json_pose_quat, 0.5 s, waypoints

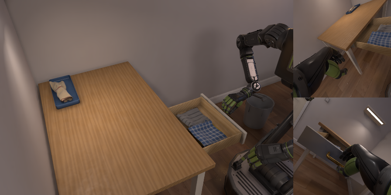R 225 -250 725, 62 6 -78, 78 9 62, 27, tips 15 26 124, 21 68 125, 4 68 125, -13 68 121, -27 70 109. L 444 150 856, 1 -25 -97, -84 52 -14, 24, tips 15 -27 124, 21 -66 125, 4 -67 126, -12 -67 121, -28 -69 109. Base. Camera 1091 545 1672, -32 -73 -60, -91 42 -4
{"right": {"position": [0.225, -0.250, 0.725], "rotation": [0.222, 0.630, 0.703, 0.244], "gripper": 0.027, "thumb": [0.015, 0.026, 0.124], "index": [0.021, 0.068, 0.125], "middle": [0.004, 0.068, 0.125], "ring": [-0.013, 0.068, 0.121], "little": [-0.027, 0.070, 0.109]}, "left": {"position": [0.444, 0.150, 0.856], "rotation": [0.058, 0.478, -0.870, 0.111], "gripper": 0.024, "thumb": [0.015, -0.027, 0.124], "index": [0.021, -0.066, 0.125], "middle": [0.004, -0.067, 0.126], "ring": [-0.012, -0.067, 0.121], "little": [-0.028, -0.069, 0.109]}, "base": [0.000, 0.000, 0.000]}

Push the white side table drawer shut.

{"right": {"position": [0.234, -0.248, 0.713], "rotation": [0.222, 0.630, 0.704, 0.240], "index": [0.021, 0.067, 0.126], "middle": [0.004, 0.067, 0.125], "ring": [-0.013, 0.069, 0.121], "little": [-0.027, 0.069, 0.109]}, "left": {"position": [0.445, 0.150, 0.856], "rotation": [0.059, 0.478, -0.869, 0.111], "gripper": 0.026, "thumb": [0.015, -0.028, 0.124], "little": [-0.027, -0.069, 0.109]}}
